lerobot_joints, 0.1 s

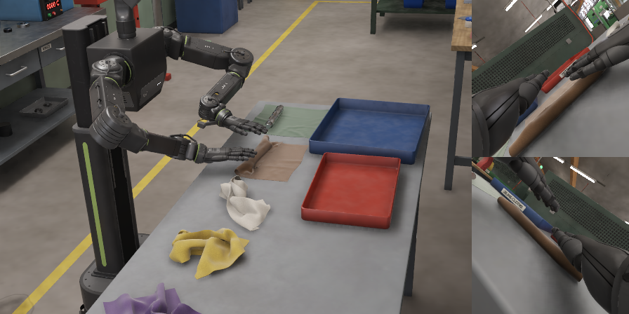R joints 77 65 -122 127 -32 -48 114, 474 -174 812, 49 22 -85, 81 26 53, 25, tips 46 87 62, 22 121 81, 3 129 86, -15 121 82, -34 105 70. L joints 73 21 -106 117 -6 -76 101, 485 -68 851, 48 -23 -85, -80 27 -53, 25, tips 47 -87 63, 23 -121 81, 4 -129 86, -15 -122 82, -33 -103 72. Torso joints 656. Base. Camera 1103 -1980 1757, -30 86 -43, 95 30 -5
{"right_j1.pos": 77.2, "right_j2.pos": 64.6, "right_j3.pos": -121.6, "right_j4.pos": 126.8, "right_j5.pos": -31.6, "right_j6.pos": -47.6, "right_j7.pos": 114.3, "right_grip.pos": 31, "right_thumb_x.pos": 46.4, "right_thumb_y.pos": 87.1, "right_thumb_z.pos": 62.5, "right_index_x.pos": 22.2, "right_index_y.pos": 120.9, "right_index_z.pos": 81.2, "right_middle_x.pos": 3.3, "right_middle_y.pos": 128.6, "right_middle_z.pos": 85.5, "right_ring_x.pos": -14.7, "right_ring_y.pos": 121.3, "right_ring_z.pos": 81.5, "right_little_x.pos": -33.8, "right_little_y.pos": 104.5, "right_little_z.pos": 70.2, "left_j1.pos": 72.7, "left_j2.pos": 20.8, "left_j3.pos": -106.1, "left_j4.pos": 116.6, "left_j5.pos": -6.2, "left_j6.pos": -76.0, "left_j7.pos": 100.7, "left_grip.pos": 31, "left_thumb_x.pos": 46.8, "left_thumb_y.pos": -87.2, "left_thumb_z.pos": 62.7, "left_index_x.pos": 22.6, "left_index_y.pos": -120.5, "left_index_z.pos": 81.0, "left_middle_x.pos": 3.9, "left_middle_y.pos": -128.6, "left_middle_z.pos": 85.6, "left_ring_x.pos": -14.5, "left_ring_y.pos": -121.5, "left_ring_z.pos": 82.0, "left_little_x.pos": -33.4, "left_little_y.pos": -102.9, "left_little_z.pos": 72.0, "t1.pos": 656.4, "forward.pos": 0.0, "left.pos": 0.0, "turn_left.pos": 0.0}

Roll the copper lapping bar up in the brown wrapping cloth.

{"right_j1.pos": 77.1, "right_j2.pos": 64.6, "right_j3.pos": -121.6, "right_j4.pos": 126.8, "right_j5.pos": -31.6, "right_j6.pos": -47.6, "right_j7.pos": 114.3, "right_grip.pos": 31, "right_thumb_x.pos": 46.4, "right_thumb_y.pos": 87.1, "right_thumb_z.pos": 62.5, "right_index_x.pos": 22.1, "right_index_y.pos": 120.9, "right_index_z.pos": 81.2, "right_middle_x.pos": 3.3, "right_middle_y.pos": 128.6, "right_middle_z.pos": 85.5, "right_ring_x.pos": -14.6, "right_ring_y.pos": 121.3, "right_ring_z.pos": 81.5, "right_little_x.pos": -33.8, "right_little_y.pos": 104.2, "right_little_z.pos": 70.8, "left_j1.pos": 70.5, "left_j2.pos": 20.3, "left_j3.pos": -107.3, "left_j4.pos": 114.4, "left_j5.pos": -9.0, "left_j6.pos": -74.9, "left_j7.pos": 101.8, "left_grip.pos": 31, "left_thumb_x.pos": 47.7, "left_thumb_y.pos": -86.9, "left_thumb_z.pos": 62.0, "left_index_x.pos": 22.4, "left_index_y.pos": -119.9, "left_index_z.pos": 81.8, "left_middle_x.pos": 3.8, "left_middle_y.pos": -128.1, "left_middle_z.pos": 86.0, "left_ring_x.pos": -14.4, "left_ring_y.pos": -121.7, "left_ring_z.pos": 81.8, "left_little_x.pos": -33.5, "left_little_y.pos": -103.0, "left_little_z.pos": 71.8, "t1.pos": 656.6, "forward.pos": -0.1, "left.pos": 0.1, "turn_left.pos": 0.0}
